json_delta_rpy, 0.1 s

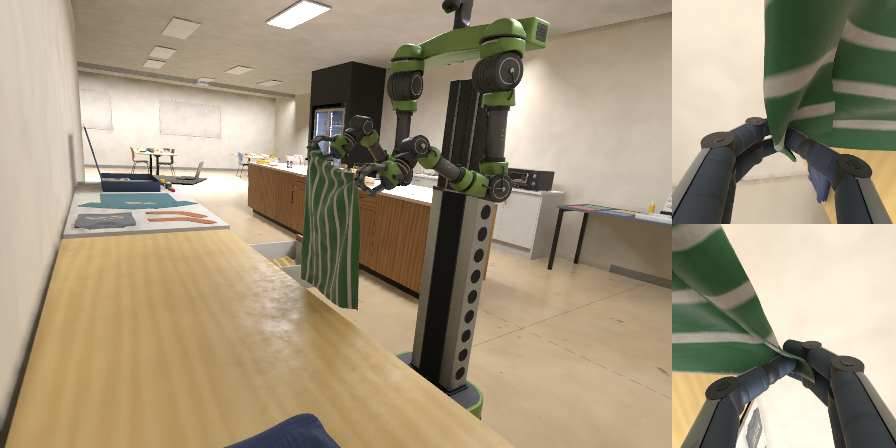R 549 -160 1288, 99 0 -14, 14 0 99, 0, tips 0 3 138, 12 8 146, -12 6 146. L 549 150 1207, 98 0 -19, -19 0 -98, 0, tips 0 7 142, 12 -7 144, -12 -9 145. Base. Camera 1208 1041 1309, -54 -82 -21, -84 53 7

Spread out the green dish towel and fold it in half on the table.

{"right": {"position": {"x": -0.4, "y": 0.5, "z": -10.1}, "rotation": {"roll": 0.0, "pitch": 1.0, "yaw": 0.2}}, "left": {"position": {"x": -0.6, "y": 0.2, "z": -11.7}, "rotation": {"roll": -0.1, "pitch": 1.5, "yaw": 0.0}}}
